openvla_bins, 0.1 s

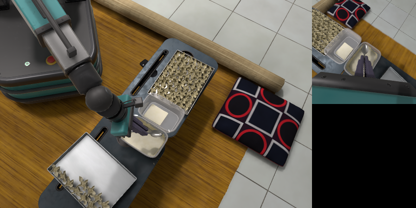R -44 98 927, 42 42 81, -7 90 -43, 4. Camera 1197, 5 -43 -90

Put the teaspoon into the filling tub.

128 131 134 128 125 129 0
